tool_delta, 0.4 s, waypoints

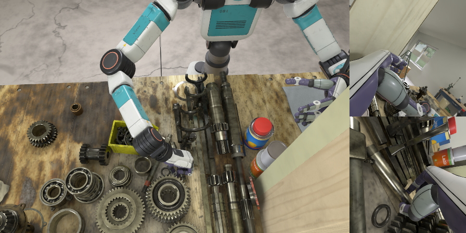R 25 922 277, 5 90 -43, 96 8 28, 6, tips 15 30 122, 15 65 122, 6 37 86, -9 31 79, -18 32 70. L 305 553 364, -99 10 5, 8 25 96, 93, tips 15 10 122, 21 -103 119, 4 -105 123, -13 -106 119, -28 -102 98. Camera 937, 0 88 48, 100 0 0

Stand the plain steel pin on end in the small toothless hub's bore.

R499502501500500500494t503530487i505469489m501497494r500499495l502499495 L500500499500500500500
